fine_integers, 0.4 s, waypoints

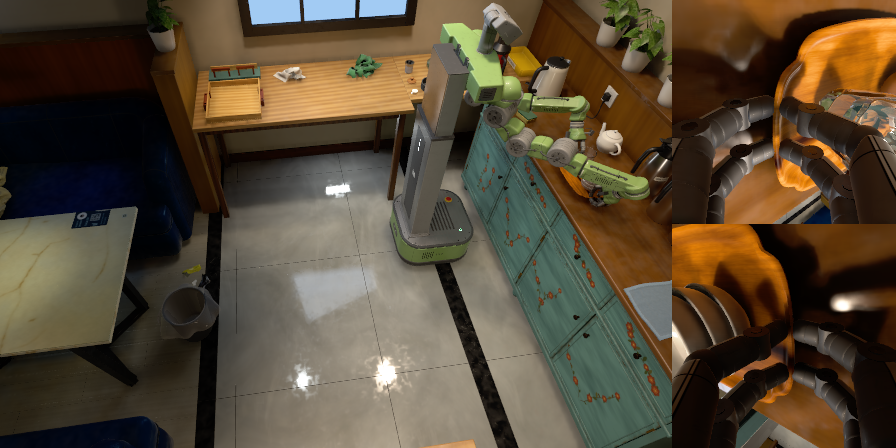R 516 -487 883, 3 59 -81, -3 -81 -59, 0, tips 19 -4 145, 18 13 145, -18 13 145, -18 -4 145. L 539 -235 882, -2 -58 -81, -4 -81 58, 1, tips 18 3 145, 18 -13 145, -18 -13 145, -18 3 145. Base. Camera -821 -1653 2312, 8 63 -77, 99 -13 0
51623,-48667,88328,-25143,539,-210,43,1884,-367,14502,1842,1275,14531,-1842,1286,14511,-1842,-363,14472,53893,-23527,88196,25220,-570,-149,59,1842,325,14451,1842,-1334,14515,-1842,-1314,14539,-1842,314,14483,0,0,0

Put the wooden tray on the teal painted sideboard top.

51586,-48610,87633,-25180,525,-215,0,1902,1082,13733,1742,-1691,12746,-1942,-1776,12634,-1942,1970,13134,53792,-23575,87496,25235,-575,-129,0,1917,-919,13808,1792,1578,12869,-1942,1758,12741,-1942,-2122,13041,1,0,1
